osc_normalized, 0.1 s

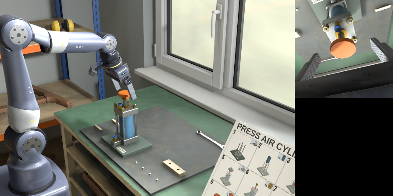R 474 27 246, 34 0 -94, 1 100 0, 109. Base. Camera -233 -1166 826, 52 76 -40, 82 -57 -2

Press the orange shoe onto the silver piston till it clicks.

[0.000, 0.000, 0.000, 0.000, 0.000, 0.000, -0.99, 0.000, 0.000, 0.000]
